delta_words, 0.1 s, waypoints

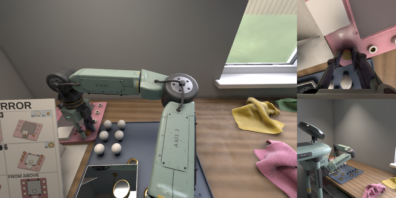R -269 409 350, 0 100 0, 29 0 96, 31. Base. Camera 444, 0 56 83, 100 0 0

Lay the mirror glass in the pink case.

R away 1 tipaway 0 open 4 B500500500
